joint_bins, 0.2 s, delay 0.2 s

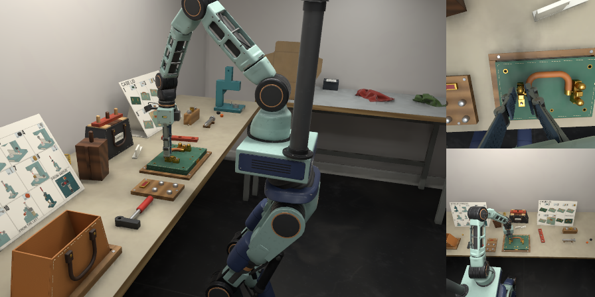R joints -4 39 -23 114 28 32 -53, 457 -112 79, -1 0 -100, 25 -97 -1, 24. Torso joints 366. Base. Camera -178 1207 638, 27 -90 -35, -95 -30 4

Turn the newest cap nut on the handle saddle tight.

149 126 153 127 99 126 59 44 128 128 128 128
